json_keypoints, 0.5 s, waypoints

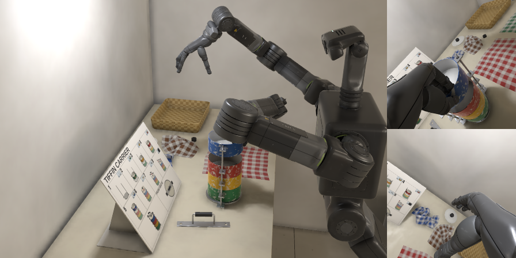R 538 -254 455, 0 0 -100, 100 0 0, 96, tips 15 -12 123, 21 106 124, 4 106 125, -13 107 122, -28 104 102. L 332 -110 243, 8 -11 -99, -88 46 -12, 0, tips 16 -38 124, 22 -51 126, 4 -47 124, -13 -46 121, -27 -49 110. Base. Camera 243 1237 954, 18 -88 -44, -98 -20 0
{"right": {"points": [538.1, -254.2, 575.3, 480.0, -254.0, 455.3, 596.0, -254.0, 455.3], "thumb": [14.9, -12.0, 123.1], "index": [21.1, 105.6, 124.2], "middle": [3.9, 106.3, 125.3], "ring": [-12.6, 106.7, 121.6], "little": [-28.2, 104.4, 102.2]}, "left": {"points": [322.1, -96.1, 361.5, 322.7, -105.1, 241.4, 340.3, -114.2, 243.8], "thumb": [15.8, -37.8, 123.6], "index": [21.5, -51.4, 125.8], "middle": [3.9, -46.6, 124.0], "ring": [-12.8, -45.8, 121.3], "little": [-27.3, -49.3, 109.5]}, "base": [0.0, 0.0, 0.000]}

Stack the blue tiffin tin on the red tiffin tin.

{"right": {"points": [537.9, -254.1, 575.3, 480.0, -254.0, 455.3, 596.0, -254.1, 455.3]}, "left": {"points": [321.3, -96.3, 342.0, 322.1, -105.2, 221.9, 340.0, -114.4, 224.4], "thumb": [9.8, -71.9, 105.6], "index": [18.3, -29.1, 114.7], "middle": [4.7, -41.1, 121.0], "ring": [-10.8, -41.1, 118.6], "little": [-27.5, -46.7, 108.6]}, "base": [0.0, -0.2, 0.000]}
